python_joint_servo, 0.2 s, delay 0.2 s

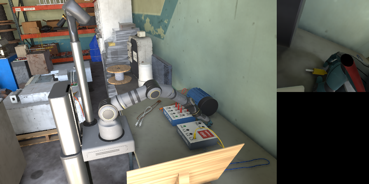R joints 5 64 19 67 108 -33 -84, 677 33 -3, 10 14 -98, 80 -60 0, 18, tips 13 18 90, 14 61 91, 5 37 62. Torso joints 586. Base. Camera 38 -936 764, 19 89 -41, 97 -23 -6
arm.servo_j([0.084, 1.115, 0.340, 1.167, 1.890, -0.567, -1.462])
arm.gripper.move(0.018)
arm.move_thumb(0.013, 0.018, 0.090)
arm.move_index(0.014, 0.061, 0.091)
arm.move_middle(0.005, 0.037, 0.062)
torso.move(0.586)
base.move(0.000, 0.000, 0.000)

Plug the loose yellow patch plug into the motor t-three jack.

arm.servo_j([0.083, 1.120, 0.339, 1.163, 1.890, -0.568, -1.461])
arm.gripper.move(0.012)
arm.move_thumb(0.014, 0.022, 0.091)
arm.move_index(0.014, 0.055, 0.091)
